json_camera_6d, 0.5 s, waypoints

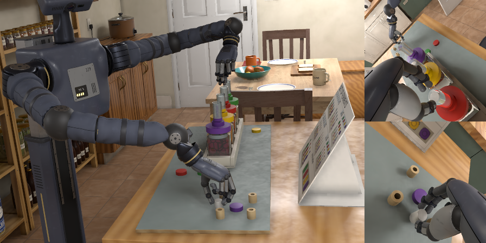R 101 219 1457, 8 96 28, 99 -4 -16, 19, tips 15 30 125, 23 63 126, 6 64 125, -10 40 66, -21 39 60. L 160 -158 1993, 7 96 26, 39 -27 88, 22, tips 15 -27 125, 24 -64 126, 7 -64 126, -10 -43 56, -22 -42 51. Base. Camera 669, -8 -96 -28
{"right": {"position": [0.101, 0.219, 1.457], "rotation": [0.142, -0.290, 0.947, 0.987, -0.037, -0.159], "gripper": 0.019, "thumb": [0.015, 0.030, 0.125], "index": [0.023, 0.063, 0.126], "middle": [0.006, 0.064, 0.125], "ring": [-0.010, 0.040, 0.066], "little": [-0.021, 0.039, 0.060]}, "left": {"position": [0.160, -0.158, 1.993], "rotation": [-0.917, -0.042, 0.396, 0.392, -0.270, 0.879], "gripper": 0.022, "thumb": [0.015, -0.027, 0.125], "index": [0.024, -0.064, 0.126], "middle": [0.007, -0.064, 0.126], "ring": [-0.010, -0.043, 0.056], "little": [-0.022, -0.042, 0.051]}, "base": [0.000, 0.000, 0.000]}

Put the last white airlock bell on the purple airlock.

{"right": {"position": [0.100, 0.215, 1.457], "rotation": [0.142, -0.289, 0.947, 0.987, -0.037, -0.159], "gripper": 0.001, "thumb": [0.015, 0.041, 0.122], "index": [0.023, 0.057, 0.124], "middle": [0.006, 0.059, 0.124], "ring": [-0.010, 0.040, 0.064], "little": [-0.021, 0.039, 0.058]}, "left": {"position": [0.197, -0.193, 2.011], "rotation": [-0.949, -0.012, 0.315, 0.306, -0.275, 0.912], "gripper": 0.050, "thumb": [0.015, -0.014, 0.125], "index": [0.024, -0.080, 0.126], "middle": [0.007, -0.079, 0.126], "ring": [-0.010, -0.040, 0.062], "little": [-0.021, -0.040, 0.058]}, "base": [0.000, 0.000, 0.000]}
